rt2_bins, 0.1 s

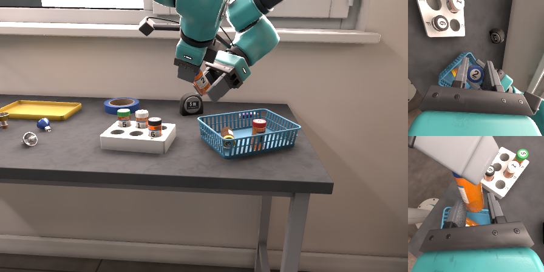R 741 -23 138, 0 79 -61, 100 5 6, 44. L 740 25 194, 61 -18 -77, 50 -67 55, 31. Camera 111 393 335, 77 -50 -38, -54 -84 2

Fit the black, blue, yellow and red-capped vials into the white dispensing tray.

0 128 127 128 128 128 128 137 128 129 129 128 128 128 199
